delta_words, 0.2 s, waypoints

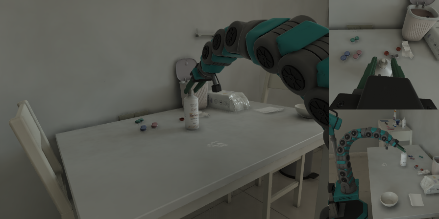R 101 138 868, -29 59 75, 93 0 36, 34. Camera 1055, -1 24 97, 100 6 0

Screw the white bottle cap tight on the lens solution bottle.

R up 1 near 1 ccw 17
